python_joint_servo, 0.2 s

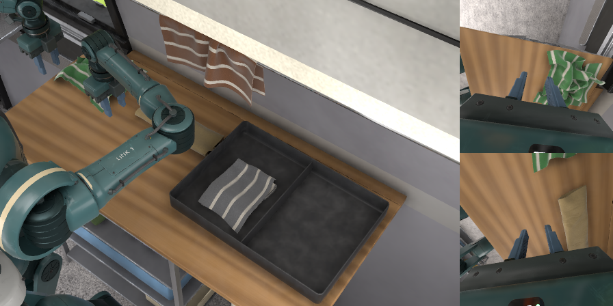R joints 89 12 -87 90 86 -92 -6, 447 15 127, 5 -1 -100, 99 -10 5, 35. L joints 109 54 -117 102 98 -76 -48, 465 284 107, 1 0 -100, 100 -3 1, 38. Torso joints 381. Base. Camera -254 -878 1290, 50 38 -78, 60 -80 0
right.servo_j([1.551, 0.207, -1.520, 1.578, 1.501, -1.613, -0.105])
right.gripper.move(0.035)
left.servo_j([1.906, 0.951, -2.050, 1.777, 1.712, -1.327, -0.838])
left.gripper.move(0.038)
torso.move(0.381)
base.move(0.000, 0.000, 0.000)

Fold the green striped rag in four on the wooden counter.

right.servo_j([1.523, 0.090, -1.536, 1.443, 1.463, -1.584, -0.096])
left.servo_j([1.882, 0.945, -2.051, 1.740, 1.700, -1.305, -0.859])
